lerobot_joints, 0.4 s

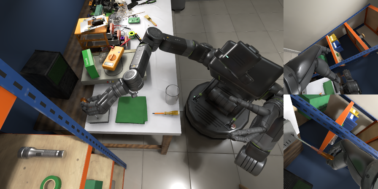R joints -28 142 71 75 44 -52 -17, 842 -336 948, 61 -77 -18, 77 63 -10, 15, tips 15 30 124, 21 60 125, 4 60 124, -13 60 121, -28 57 110. L joints 109 9 -11 136 27 -116 121, 529 100 1048, 57 -82 5, -82 -57 8, 96, tips 15 12 123, 21 -106 124, 4 -106 125, -13 -107 122, -28 -104 102. Torso joints 6. Camera 847 73 1530, -30 -42 -86, -74 67 -7
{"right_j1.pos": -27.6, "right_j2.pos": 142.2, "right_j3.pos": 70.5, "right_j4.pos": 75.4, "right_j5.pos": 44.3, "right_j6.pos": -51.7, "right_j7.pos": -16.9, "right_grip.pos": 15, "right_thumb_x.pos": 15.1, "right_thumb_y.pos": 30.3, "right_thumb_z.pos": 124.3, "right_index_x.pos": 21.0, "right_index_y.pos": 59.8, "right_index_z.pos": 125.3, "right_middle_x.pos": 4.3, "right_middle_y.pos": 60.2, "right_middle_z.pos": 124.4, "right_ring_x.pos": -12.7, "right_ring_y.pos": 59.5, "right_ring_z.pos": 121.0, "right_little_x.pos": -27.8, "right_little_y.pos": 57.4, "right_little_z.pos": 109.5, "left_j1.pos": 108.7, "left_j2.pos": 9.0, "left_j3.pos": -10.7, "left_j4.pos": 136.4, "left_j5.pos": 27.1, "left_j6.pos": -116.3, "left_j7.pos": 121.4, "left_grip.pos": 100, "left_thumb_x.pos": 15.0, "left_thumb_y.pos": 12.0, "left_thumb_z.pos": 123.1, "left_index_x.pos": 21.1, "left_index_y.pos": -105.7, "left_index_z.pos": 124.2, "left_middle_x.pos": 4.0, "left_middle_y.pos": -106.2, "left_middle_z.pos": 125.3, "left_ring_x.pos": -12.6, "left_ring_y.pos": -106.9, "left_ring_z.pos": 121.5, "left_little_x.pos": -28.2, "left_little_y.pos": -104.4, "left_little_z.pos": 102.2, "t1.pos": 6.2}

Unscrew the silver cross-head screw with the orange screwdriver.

{"right_j1.pos": -27.3, "right_j2.pos": 131.2, "right_j3.pos": 71.8, "right_j4.pos": 76.6, "right_j5.pos": 74.0, "right_j6.pos": -28.2, "right_j7.pos": -53.3, "right_grip.pos": 0, "right_thumb_x.pos": 19.7, "right_thumb_y.pos": 73.4, "right_thumb_z.pos": 102.3, "right_index_x.pos": 19.4, "right_index_y.pos": 31.3, "right_index_z.pos": 110.5, "right_middle_x.pos": 4.7, "right_middle_y.pos": 51.4, "right_middle_z.pos": 120.6, "right_ring_x.pos": -12.1, "right_ring_y.pos": 53.9, "right_ring_z.pos": 118.9, "right_little_x.pos": -27.8, "right_little_y.pos": 57.3, "right_little_z.pos": 109.5, "left_j1.pos": 108.5, "left_j2.pos": 9.1, "left_j3.pos": -10.8, "left_j4.pos": 136.2, "left_j5.pos": 27.0, "left_j6.pos": -116.1, "left_j7.pos": 121.3, "left_grip.pos": 100, "left_thumb_x.pos": 15.0, "left_thumb_y.pos": 11.9, "left_thumb_z.pos": 123.1, "left_index_x.pos": 21.1, "left_index_y.pos": -105.6, "left_index_z.pos": 124.2, "left_middle_x.pos": 4.0, "left_middle_y.pos": -106.2, "left_middle_z.pos": 125.3, "left_ring_x.pos": -12.6, "left_ring_y.pos": -106.9, "left_ring_z.pos": 121.5, "left_little_x.pos": -28.2, "left_little_y.pos": -104.4, "left_little_z.pos": 102.2, "t1.pos": 6.0}
